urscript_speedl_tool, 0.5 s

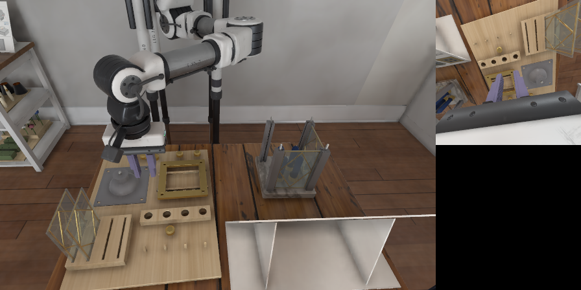R -151 412 364, 1 100 0, -100 1 -9, 23. Base. Camera 646, 2 67 74, 100 -3 0

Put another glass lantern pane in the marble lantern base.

speedl(in_tool([0.068, 0.240, 0.023, -0.01, 0.00, -0.03]), a=5)
rq_move(202)
set_base([0.000, 0.000, 0.000])
